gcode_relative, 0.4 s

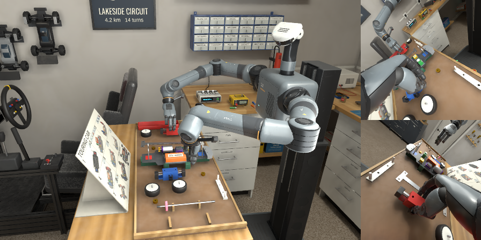R 571 -207 70, 0 0 -100, 1 100 0, 27, tips 17 24 123, 25 67 124, 6 67 125, -14 43 57. L 517 244 136, 0 0 -100, 14 99 0, 3, tips 17 -37 123, 24 -57 125, 6 -57 125, -13 -41 66. Base. Camera 670 1166 737, -10 -91 -41, -99 10 1

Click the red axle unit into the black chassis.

T1 G91 G1 X36.8 Y74.3 Z39.2 A-0.2 B0.5 C-24.2 S11.5
T1 M100 (thumb) 0.9 1.9 -1.0
T1 M100 (index) 0.0 -1.0 -0.1
